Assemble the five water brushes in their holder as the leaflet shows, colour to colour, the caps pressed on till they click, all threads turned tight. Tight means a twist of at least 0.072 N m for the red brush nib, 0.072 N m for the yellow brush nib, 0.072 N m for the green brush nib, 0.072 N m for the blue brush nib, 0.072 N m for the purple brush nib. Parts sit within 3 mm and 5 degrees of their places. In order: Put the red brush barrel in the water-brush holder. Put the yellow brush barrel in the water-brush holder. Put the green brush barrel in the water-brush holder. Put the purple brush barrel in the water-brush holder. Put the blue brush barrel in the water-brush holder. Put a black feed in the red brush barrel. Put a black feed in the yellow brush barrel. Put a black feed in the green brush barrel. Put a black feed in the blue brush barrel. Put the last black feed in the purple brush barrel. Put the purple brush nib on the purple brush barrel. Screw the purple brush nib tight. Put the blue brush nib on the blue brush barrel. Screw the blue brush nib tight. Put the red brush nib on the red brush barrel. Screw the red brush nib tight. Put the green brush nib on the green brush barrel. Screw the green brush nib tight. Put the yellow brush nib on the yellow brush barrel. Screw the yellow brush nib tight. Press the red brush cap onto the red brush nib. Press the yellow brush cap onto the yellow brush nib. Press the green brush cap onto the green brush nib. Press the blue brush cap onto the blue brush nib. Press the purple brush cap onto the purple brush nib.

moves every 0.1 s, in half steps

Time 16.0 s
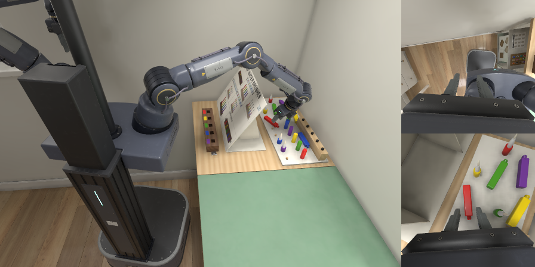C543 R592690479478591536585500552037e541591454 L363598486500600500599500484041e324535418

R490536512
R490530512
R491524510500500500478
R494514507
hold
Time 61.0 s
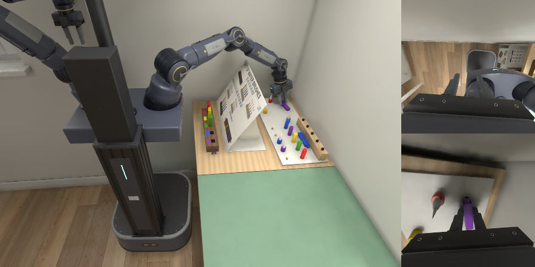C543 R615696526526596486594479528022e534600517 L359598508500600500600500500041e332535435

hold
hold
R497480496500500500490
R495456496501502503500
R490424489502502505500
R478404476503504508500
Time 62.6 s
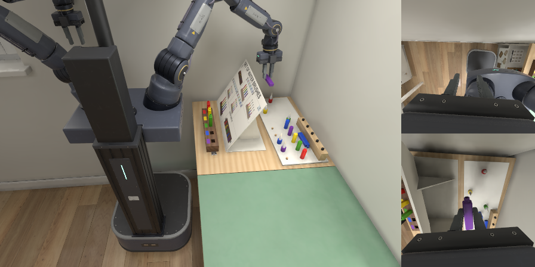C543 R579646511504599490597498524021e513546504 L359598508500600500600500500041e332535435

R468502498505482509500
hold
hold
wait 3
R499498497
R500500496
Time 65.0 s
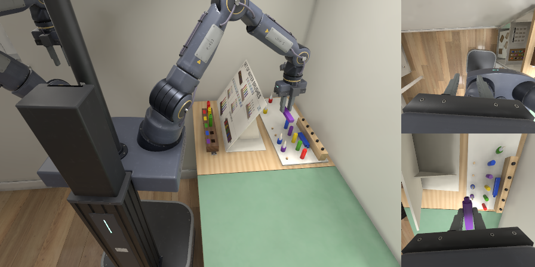C543 R585647438502600491598500522021e520544435 L368598452500600500600500493041e336535381

B456496492
B468497494
R498498506 B479497496
B490499499
hold
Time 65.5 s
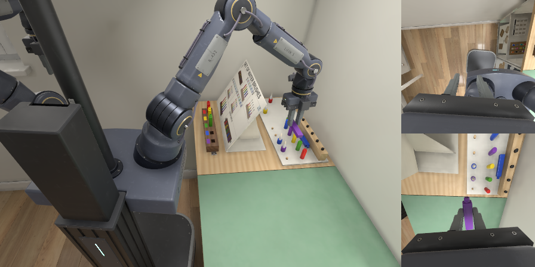C543 R587647419502600491598500520021e522544417 L370598437500600500600500491041e336535367

hold
hold
hold
hold
R491482501510490502500
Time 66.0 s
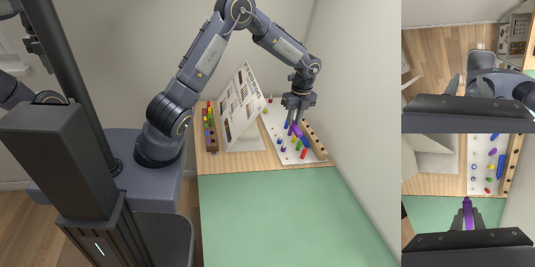C543 R587647420501600491598500520021e521544417 L369598437500600500600500491041e336535367

R479466505519480505500
R463454508533466510500
R449450511544454519500
R441448514550448525500
R435450514546444530500
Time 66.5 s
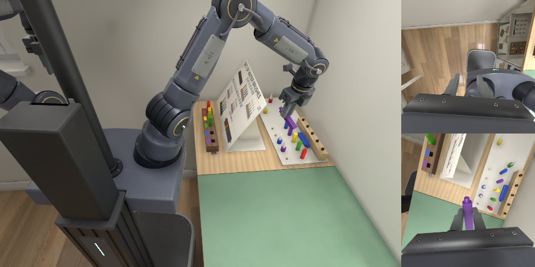C543 R577636422487597521586501551021e519536401 L369598437500600500600500491041e336535367

R427452511543440533500
R418454508537438537500
R408458506530436539500
R401464503524434539500
R391468500518430539500
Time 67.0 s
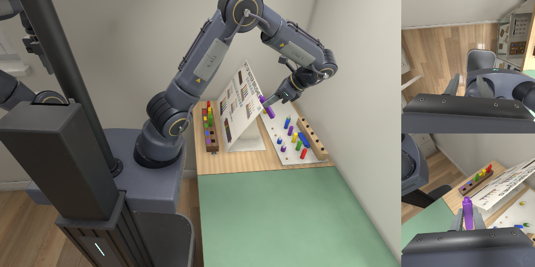C543 R555625425443577528545500589021e522538399 L369598437500600500600500491041e336535367

R386472498511428538500
R382478497506428534500
R378482495501426532500
R375484492496424528500e479494528
R373488491493422525500
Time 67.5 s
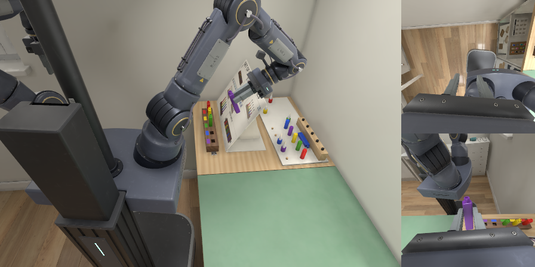C543 R524619424417554482479500598021e520538403 L369598437500600500600500491041e336535367

R377492493490424520500
R376496494489424517500
R382502497488422515500
R394506499487424512500
R408512500488424508500
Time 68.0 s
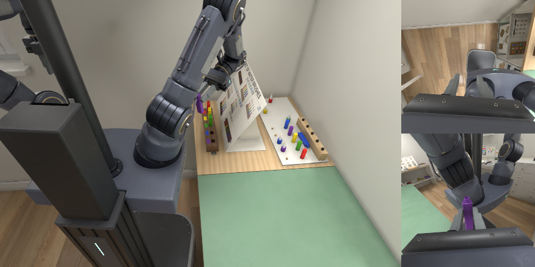C543 R495619422439538431425500566021e514538415 L369598438500600500600500491041e336535367

R420516502489422507500
R438522505488424504500
R454526509489426502500e438540597
R471530510491432501500e434538584
R483532511494438500500e437538571
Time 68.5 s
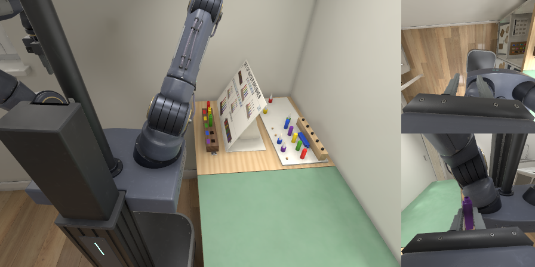C543 R478625425504526404400500496021e500548440 L369598438500600500600500491041e336535367

R498536512494440500500e441540561
R508540514496440499500
R521548518496436499500
R534558523496428499500
R552570528499422497500
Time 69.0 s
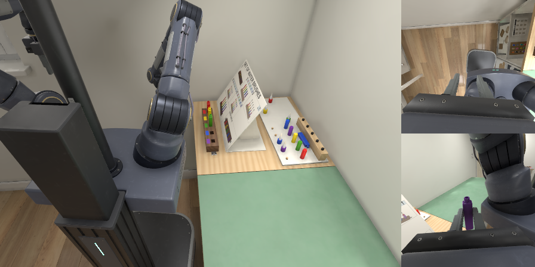C543 R481637430558521421419500441021e485560454 L369598438500600500600500491041e336535367

R567578531501420498500
R579584534500422500500e456554533
R589590537501420503500
R588594539501422503500
R579592536501428503500
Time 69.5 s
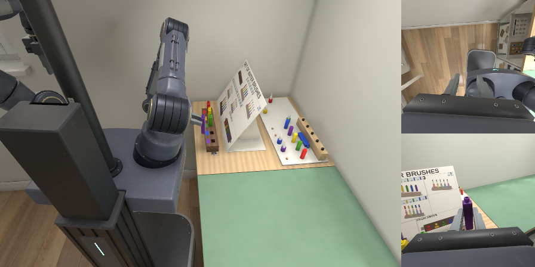C543 R501660439596520479479500402021e474576464 L369598438500600500600500491041e336535367

R557578525501446503500
R537558514501464503500
R519530505
R506508500500496500500
R501500498
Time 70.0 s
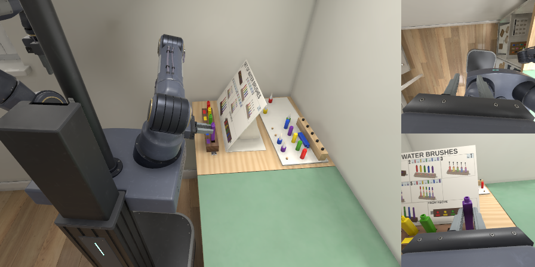C543 R510673444597521507508500400021e469589467 L369598438500600500600500491041e336535367

hold
R501500496
R503508497
R503516497
R503518499501500498500
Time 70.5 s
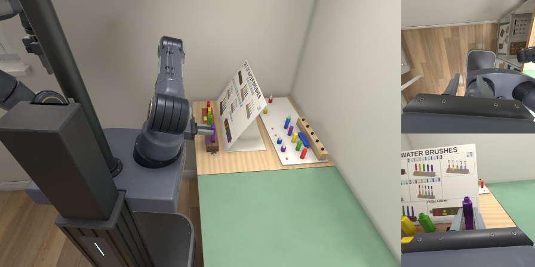C543 R510675443597521507508499400021e469591468 L369598438500600500600500491041e336535367

R501520498
R501526498
R501538498
R501548498
R503530499
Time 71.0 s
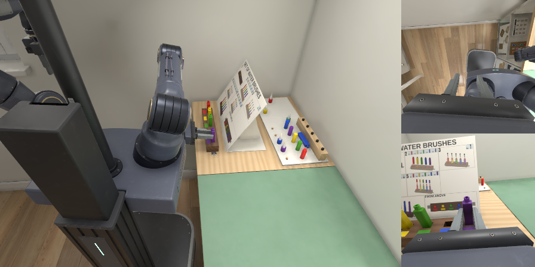C543 R510682444598520508508500400021e467599469 L369599438500600500600500491041e336535367

R501516498
hold
hold
R501502496499500502513
hold
hold
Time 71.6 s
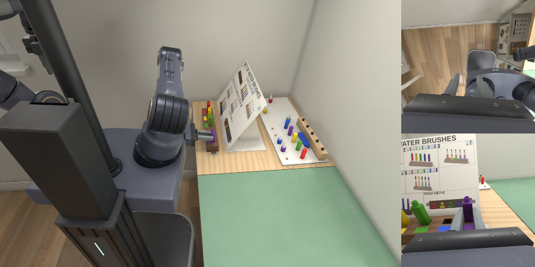C543 R510683444598520508508499400021e467601469 L369599438500600500600500491041e336535367

R501500498
R498498499
R482494497e500498500
R463490495e485494499
R451486494502502501500e474490497
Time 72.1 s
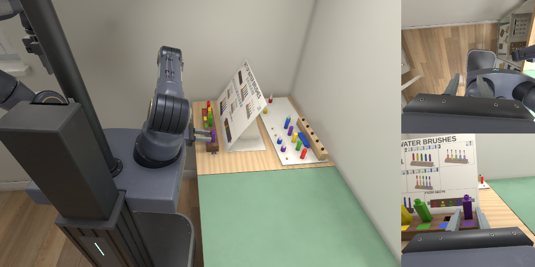C543 R506683443598521507508499400034e466600469 L369598438500600500600500491041e336535367

R441484493501506503540e476488495
R435476486501524509540
R435470480501542515540
R448468479502550518540
R469474480504552518540
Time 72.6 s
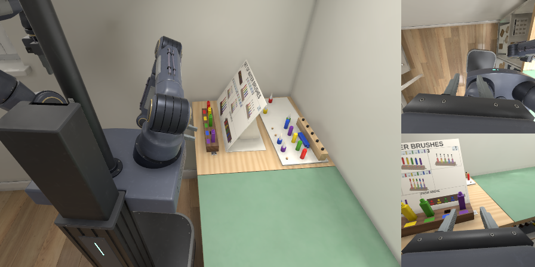C543 R491677440595528488487500401055e468590467 L369598438500600500600500491041e336535367

R482476480506554519540
R488478481508552518533
R492478482511550517500
R495478485511550517500
R500474489513554518500
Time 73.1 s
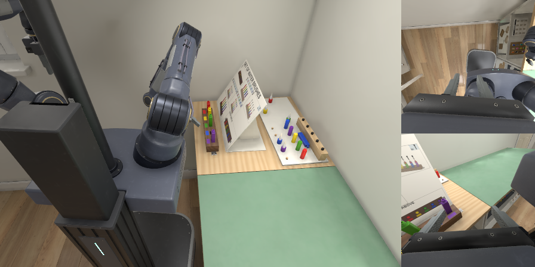C543 R487671436571547447440500420110e488578463 L369598438500600500600500491041e336535367

R504472489517558517500
R512466490520564514500
R520460492525570514500
R531458497526570512500
R540454502529570509500
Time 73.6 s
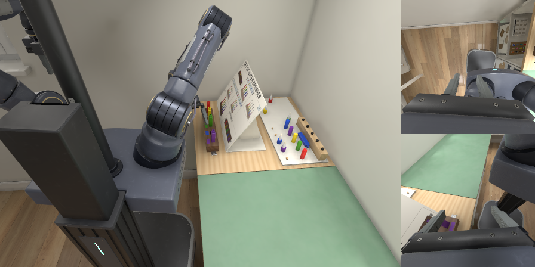C543 R490662434529565430407501462110e513560444 L369598438500600500600500491041e336535367

R549452506530570505500
R559450509532570501500
R570448511531570497500
R582444515531570492500
R592440517528568489500
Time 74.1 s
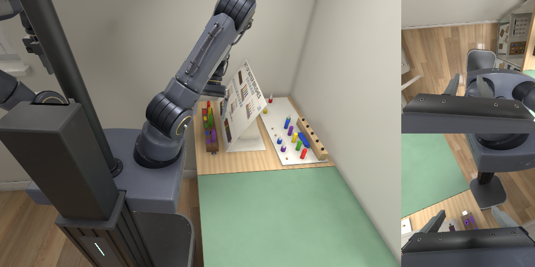C543 R507648437484585450405501533110e521542412 L369598438500600500600500491041e336535367

R602440519527568484500
R606442518526564482500
R610442520522562481500
R615446519519560477500
R619452519518558475500
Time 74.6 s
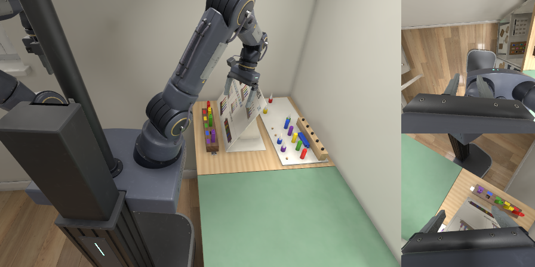C543 R536633443479596483440501580110e516534395 L369598437500600500600500491041e336535367

R624462516515556471500
R629470514514554469500
R628486511511550466500
R631502510509544465500
R627528509506534466500
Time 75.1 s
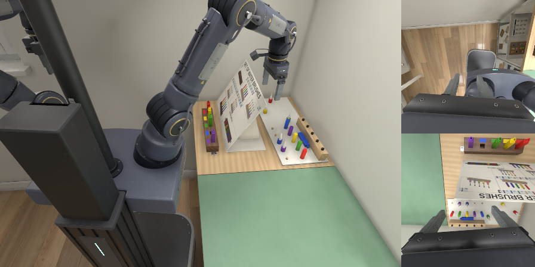C543 R567626446501600500481501598110e519535396 L369598437500600500600500491041e336535367

R619550506504524465500
R604572502502512467500
R590590499500502470500
R575602498500494477500
R566610499501490479500
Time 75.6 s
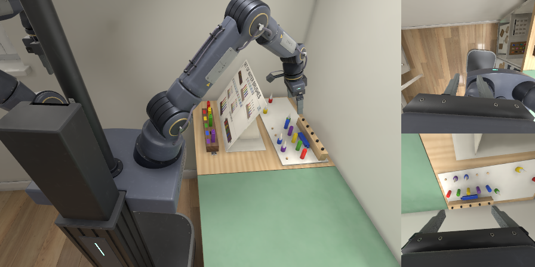C543 R598646447530596501495500600110e530546406 L369598438500600500600500491041e336535367

R557612502502490484500
R552614502500492487500
R548612503502494490500
R542608503501496492500
R529590502
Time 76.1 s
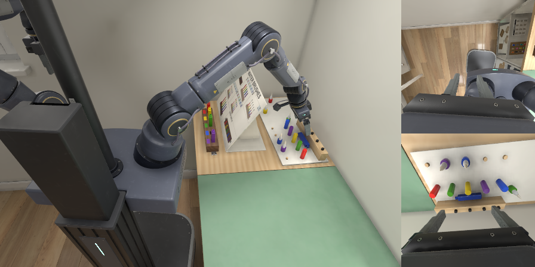C543 R613675448540592504490500600110e542567415 L369598438500600500600500491041e336535367

R516566502
R506536502
R499510502
hold
R496498499
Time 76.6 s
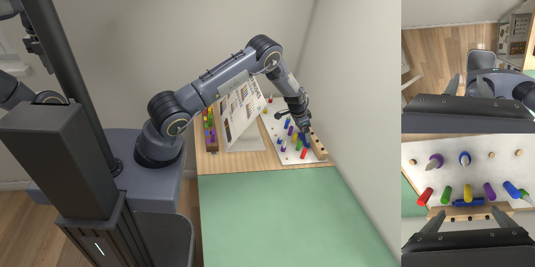C543 R616684448540591504490500599110e546574417 L369598438500600500600500491041e336535367

hold
hold
hold
R497498501
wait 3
R503514497
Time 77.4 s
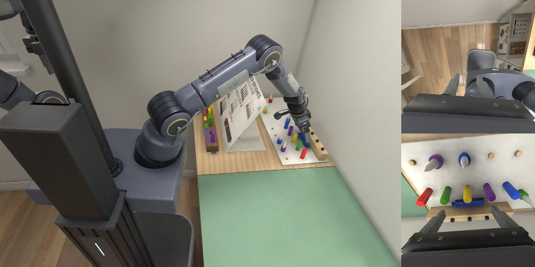C543 R616684449540591504490500599110e545574417 L369598438500600500600500491041e336535367

R508530496
R513540499500498500500
R515540499
R515536499
R513530500503500499483
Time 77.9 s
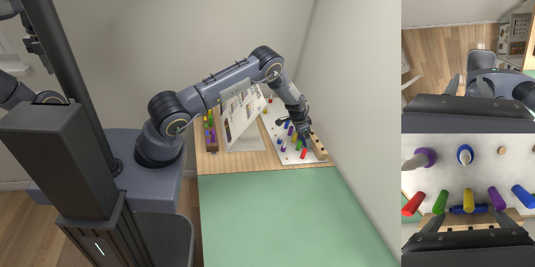C543 R619694449540592504489500599110e549584417 L369598438500600500600500491041e336535367

R506516500
R503506499
R500498500
hold
hold
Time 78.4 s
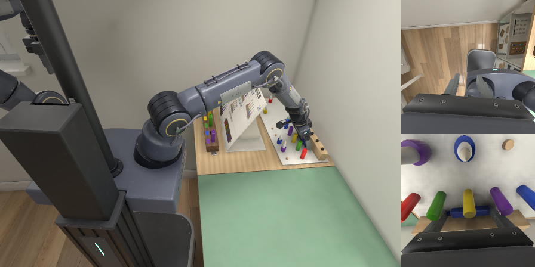C543 R620697449540591505489499599099e550587417 L369598438500600500600500491041e336535367

hold
hold
R498498499500500500490
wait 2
R494478498
R491456497
R487440495500502500500
R485434490499506497500
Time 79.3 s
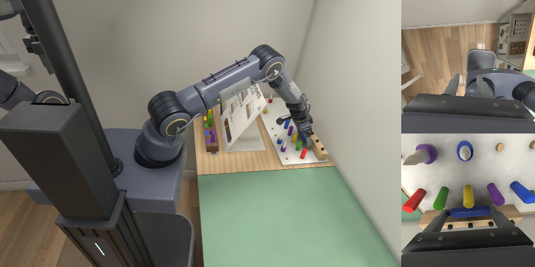C543 R619691448540591505489499599099e548580416 L369598438500600500600500491041e336535367

R484428468500518494500
R483426442500532489500
R476438410500552489500
R463458388498568493500
R445476377500576504500
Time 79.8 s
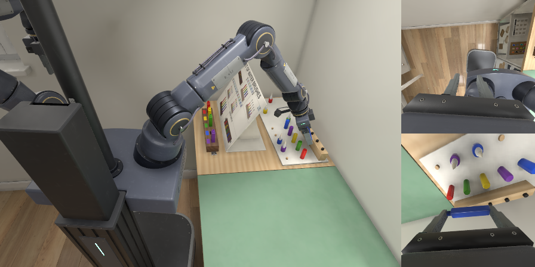C543 R613674431546588489525499597099e538563420 L369598438500600500600500491041e336535367

R429490382505576515500
R416502388510574519500
R408510397514574520500
R404520409513576516500
R406530425510576508500e500496496
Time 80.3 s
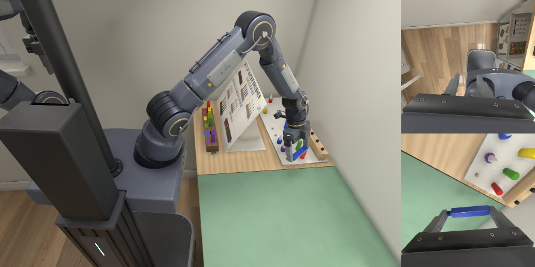C543 R592675403519595474581499559099e536555412 L369598437500600500600500491041e336535367

R413544446497570501500
R428550469486560497500
R448552485482544496500
R464546493486530497500
R484526498493516497500
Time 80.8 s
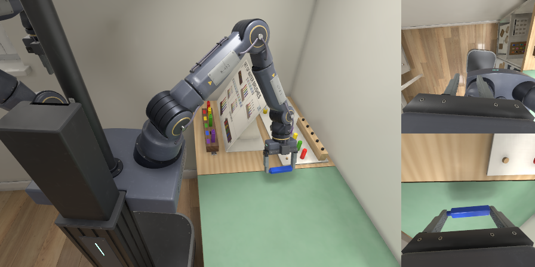C543 R575687395505592461599500514099e536565425 L369598438500600500600500491041e336535367

R494510500498506499500
hold
hold
R498512499
R498526499
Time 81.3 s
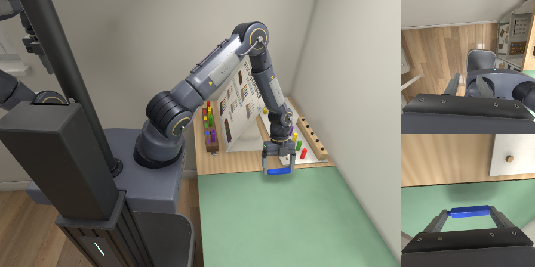C543 R575690395505591460599500511099e536567427 L369598437500600500600500491041e336535367

R498534499
R500532500
R500530500
R498526499
R498516499
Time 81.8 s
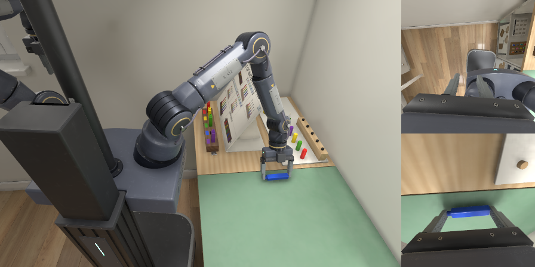C543 R575698395505591459599500511099e539575428 L369598438500600500600500491041e336535367

hold
hold
hold
R498498499500498500511
hold
R498498499500500500500
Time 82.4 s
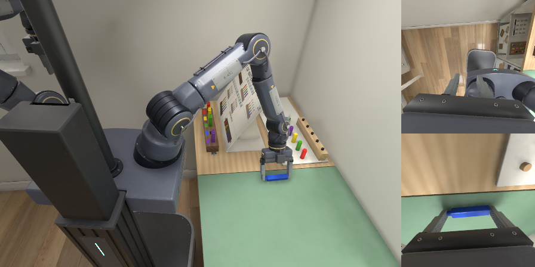C543 R574699395505591460599500512099e539575429 L369598438500600500600500491041e336535367

hold
hold
hold
R499490502
R498472510
R495460513506506500460
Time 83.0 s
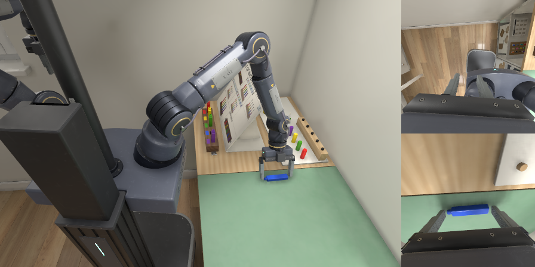C543 R575697396505591460599500511110e538573429 L369598438500600500600500491041e336535367

R493460508516516502460
R489468496530528500460
R487476489541540498460
R488480487544550495460
R489484489541552492461
